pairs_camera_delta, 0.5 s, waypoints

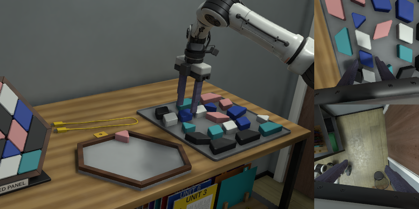R 909 -190 1880, -11 91 40, 92 -5 39, 128. L 104 4 1635, -11 91 39, 65 37 -67, 58. Base. Camera 692, 11 -91 -39

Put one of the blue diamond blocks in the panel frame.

R: position x=+0 y=+0 z=+0 | L: position x=-4 y=+20 z=+8 rotation rx=+0.1 ry=+0.2 rz=+0.0 | base forward=+0 left=+0 turn_left=+0.0
